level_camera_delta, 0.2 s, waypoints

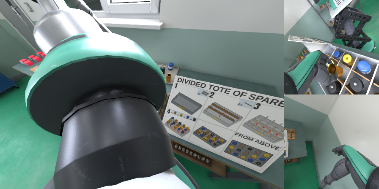R 462 5 -245, 1 100 0, 94 0 33, 96, tips 15 -12 123, 21 106 124, 4 106 125, -13 107 122, -28 104 102. L -76 407 407, 0 100 0, -56 0 83, 19, tips 15 -22 124, 15 -67 125, 7 -45 63, -10 -42 56, -22 -41 51. Base. Head 71 48. Camera 532, -6 76 64, 100 8 0

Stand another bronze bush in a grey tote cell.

R500500500t500500500 L499514500500500500485t501489498i502510497m500500500r500500500l500500500
